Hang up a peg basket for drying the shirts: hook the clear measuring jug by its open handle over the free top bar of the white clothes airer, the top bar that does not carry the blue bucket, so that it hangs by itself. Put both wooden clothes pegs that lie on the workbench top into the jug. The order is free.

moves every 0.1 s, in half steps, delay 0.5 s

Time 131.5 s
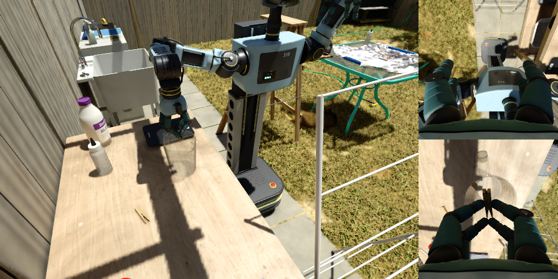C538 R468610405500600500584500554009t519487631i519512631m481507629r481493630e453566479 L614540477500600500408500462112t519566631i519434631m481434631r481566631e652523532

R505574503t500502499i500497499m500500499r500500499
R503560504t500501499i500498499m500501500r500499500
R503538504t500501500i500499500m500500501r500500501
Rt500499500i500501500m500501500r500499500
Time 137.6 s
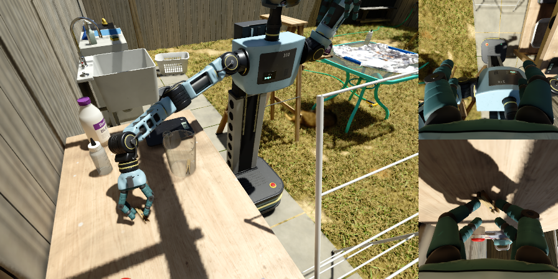C538 R440650354517583446595500530023t518480631i519520631m481520631r481480631e464604452 L614540477500600500408500462112t519566631i519434631m481434631r481566631e652523531

Rm500496500
Rt500503499i500495498m500496499r500504499
Rt500506498i500489496m500491497r500509497
Rt500507497i500487495m500490496r500510496
hold
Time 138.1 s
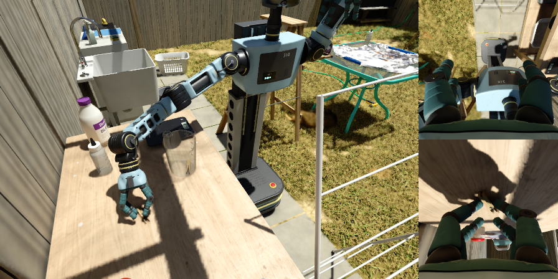C538 R440650354517583446595500530015t518485631i519516631m481516631r481484631e464604452 L614540477500600500408500462112t519566631i519434631m481434631r481566631e652523532

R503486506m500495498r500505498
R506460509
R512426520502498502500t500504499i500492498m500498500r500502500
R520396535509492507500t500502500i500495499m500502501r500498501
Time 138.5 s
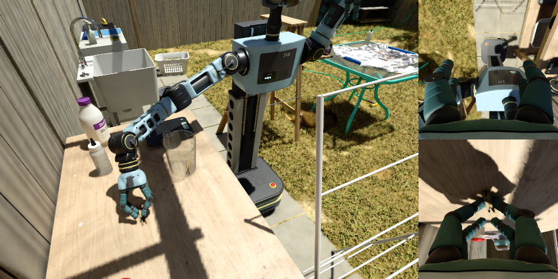C538 R440650354517583446595500530009t518488631i519514631m481511630r481489630e465604452 L614540477500600500408500462112t519566631i519434631m481434631r481566631e652523532

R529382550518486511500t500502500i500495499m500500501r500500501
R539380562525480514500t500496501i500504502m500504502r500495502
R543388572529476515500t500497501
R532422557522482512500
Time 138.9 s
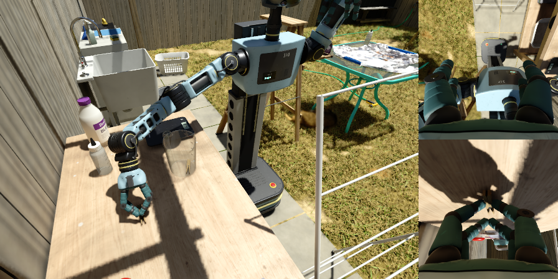C538 R440649354517583446595500530008t518489630i519513631m481507628r481494629e464603453 L614540477500600500408500462112t519566631i519434631m481434631r481566631e652523531

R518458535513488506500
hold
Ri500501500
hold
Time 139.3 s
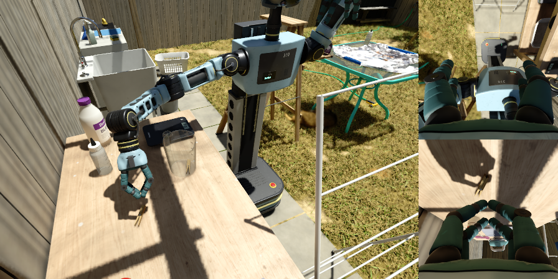C538 R444631360515588454593503536000t518491630i519507630m481508630r481492630e458594458 L614540477500600500408500462112t519566631i519434631m481434631r481566631e652523532

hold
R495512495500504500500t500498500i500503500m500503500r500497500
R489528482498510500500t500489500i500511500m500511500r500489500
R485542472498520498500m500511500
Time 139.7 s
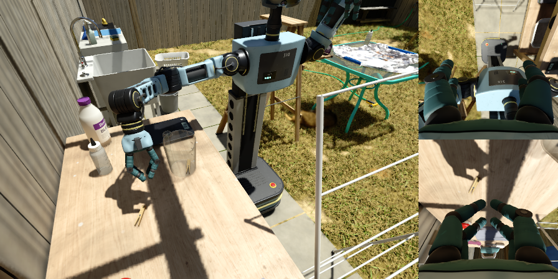C538 R448622367514592464590504543006t518489631i519511631m481511631r481489631e457589460 L614540477500600500408500462112t519566631i519434631m481434631r481566631e652523531

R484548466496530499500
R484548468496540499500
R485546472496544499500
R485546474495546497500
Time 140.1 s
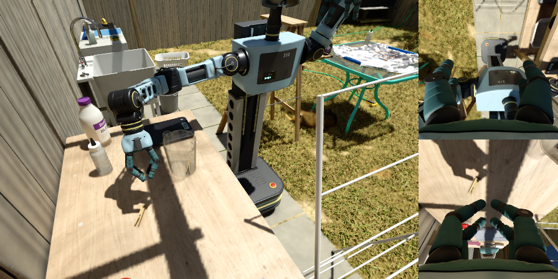C538 R447622367514592464590503543008t518488631i519512631m481512631r481488631e457589459 L614540477500600500408500462112t519566631i519434631m481434631r481566631e652523532

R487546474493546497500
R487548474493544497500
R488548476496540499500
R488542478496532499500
